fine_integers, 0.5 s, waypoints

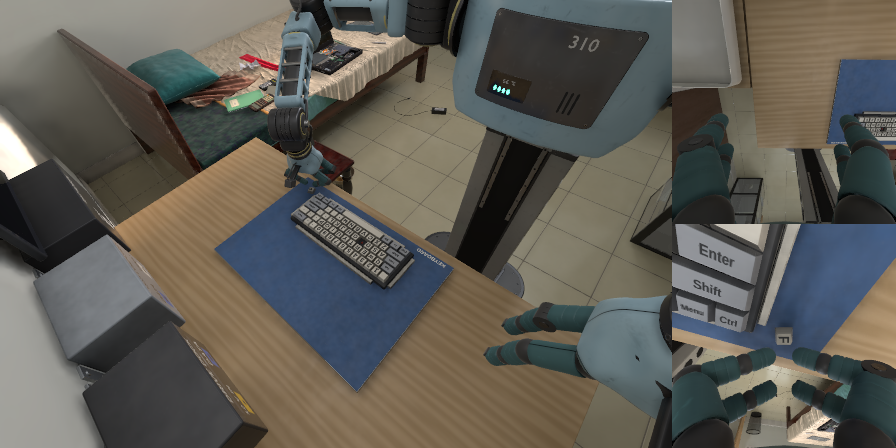R 317 -385 30, -24 -10 -97, 37 -93 0, 13, tips 19 -15 109, 19 15 109, -19 15 109, -19 -15 109. L 524 211 296, 0 0 -100, 0 -100 0, 112, tips 19 66 131, 19 -66 131, -19 -66 131, -19 66 131. Base. Camera 682 110 606, -40 -47 -79, -68 73 -9
31679,-38529,2956,30114,5844,-3984,1336,1853,-1459,10903,1857,1497,10891,-1857,1496,10896,-1857,-1467,10905,52355,21093,29623,-31409,-8,40,11170,1857,6610,13104,1857,-6608,13104,-1857,-6608,13104,-1857,6614,13101,0,0,0

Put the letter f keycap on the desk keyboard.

31715,-38472,1545,30115,5842,-3988,975,1853,-1290,10983,1857,1286,10936,-1857,1285,10941,-1857,-1356,10950,52365,21076,29611,-31421,-7,50,11170,1857,6610,13104,1857,-6608,13104,-1857,-6608,13104,-1857,6614,13101,-5,-5,3
